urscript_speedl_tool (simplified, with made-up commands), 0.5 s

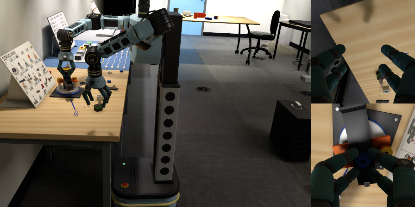R -485 556 1783, 0 100 0, -98 0 -20, 12, tips 18 -14 132, 19 14 131, -19 14 131, -19 -14 131. L -231 538 1333, 4 98 17, -97 0 23, 54, tips 19 35 131, 19 -35 131, -19 -35 131, -19 35 131. Base. Camera 674, 2 37 93, 100 -6 0

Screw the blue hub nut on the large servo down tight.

right: speedl(in_tool([0.000, 0.001, 0.009, 0.00, 0.00, -0.55]), a=5)
right: rq_move(227)
right: set_thumb([0.000, 0.000, 0.000])
right: set_index([0.000, 0.000, 0.000])
right: set_middle([0.000, 0.000, 0.000])
right: set_ring([0.000, 0.000, 0.000])
left: speedl(in_tool([0.000, 0.000, 0.000, 0.00, 0.00, 0.00]), a=5)
left: rq_move(131)
left: set_thumb([0.000, 0.000, 0.000])
left: set_index([0.000, 0.000, 0.000])
left: set_middle([0.000, 0.000, 0.000])
left: set_ring([0.000, 0.000, 0.000])
set_base([0.000, 0.000, 0.000])
